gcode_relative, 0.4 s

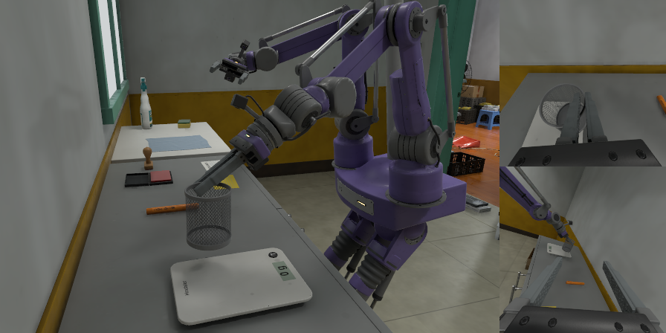R 445 -76 1179, 39 91 -12, 87 -32 37, 80. L 602 417 1010, 82 10 -56, 13 -99 1, 9. Camera 681 1048 1246, -25 -92 -30, -96 26 0

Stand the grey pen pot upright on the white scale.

T2 G91 G1 X-11.4 Y52.4 Z-24.3 A0.1 B-0.2 C4.6 S0.0
